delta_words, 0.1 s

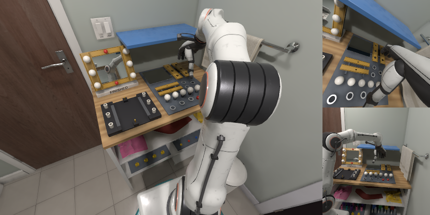R 138 383 704, -4 100 -2, -14 2 99, 136, tips 21 -48 152, 30 180 152, 5 181 154, -18 181 148, -42 172 125. Base. Head -20 45. Camera 584, 0 71 71, 100 0 0

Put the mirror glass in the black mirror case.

R left 29 down 24 away 35 tipnear 1 ccw 2 tipleft 3t500501500i500499501m500498501r500500500l499503496 B500500500 E500500
